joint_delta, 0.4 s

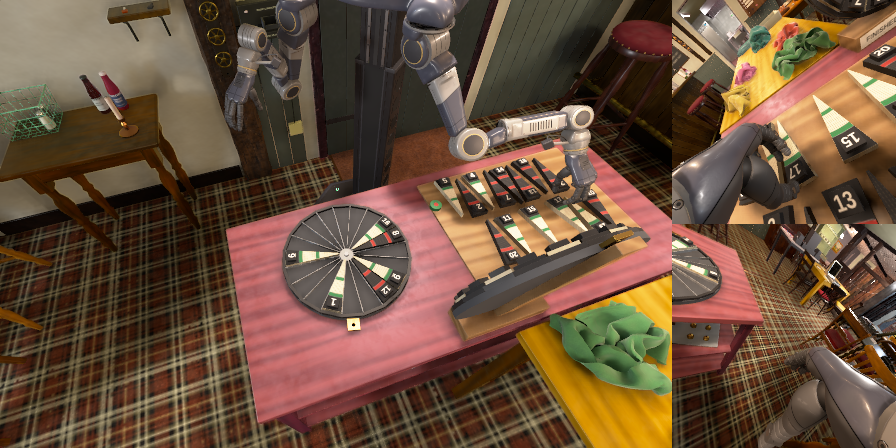R joints 91 22 -69 141 31 -107 4, 335 -266 184, 0 0 -100, 100 0 0, 96, tips 15 -12 123, 21 106 124, 4 106 125, -13 107 122, -28 104 102. L joints 73 49 57 68 -5 -86 -71, 57 731 63, 0 0 -100, -59 -80 0, 36, tips 15 -21 125, 24 -73 126, 6 -72 125, -10 -41 66, -21 -40 59. Torso joints 601. Base. Camera 994 475 887, -49 -31 -82, -50 86 -3

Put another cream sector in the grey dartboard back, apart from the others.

L498496501500503503499499t500499500i500500500m500500500r500500499l500500500 B500500500
